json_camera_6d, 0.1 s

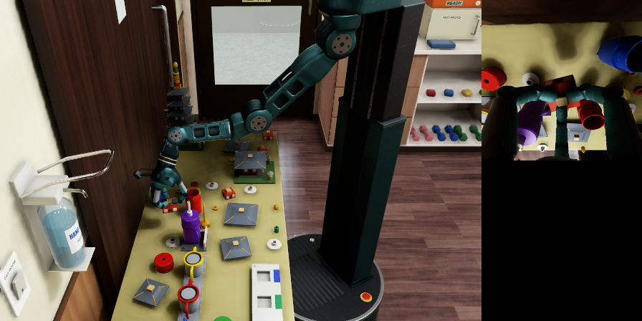R -243 146 1516, 1 82 57, 53 -48 69, 18, tips 0 -17 135, 14 8 136, -15 9 136. Base. Camera 1808, -1 -82 -57
{"arm": {"position": [-0.243, 0.146, 1.516], "rotation": [-0.847, -0.297, 0.441, 0.532, -0.484, 0.695], "gripper": 0.018, "thumb": [0.000, -0.017, 0.135], "index": [0.014, 0.008, 0.136], "middle": [-0.015, 0.009, 0.136]}, "base": [0.000, 0.000, 0.000]}

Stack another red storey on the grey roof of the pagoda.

{"arm": {"position": [-0.243, 0.141, 1.513], "rotation": [-0.847, -0.297, 0.442, 0.532, -0.484, 0.695], "gripper": 0.003, "thumb": [0.000, -0.002, 0.124], "index": [-0.007, -0.005, 0.116], "middle": [0.007, -0.004, 0.116]}, "base": [0.000, 0.000, 0.000]}
